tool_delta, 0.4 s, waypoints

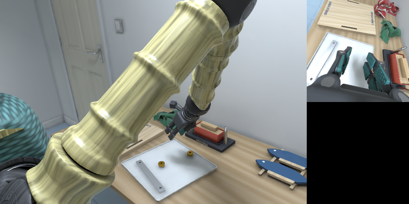R 42 563 949, -35 77 53, 84 0 55, 44. Base. Camera 730, -4 41 91, 100 9 0

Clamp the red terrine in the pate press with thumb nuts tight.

R459390511496499506500 B500500500
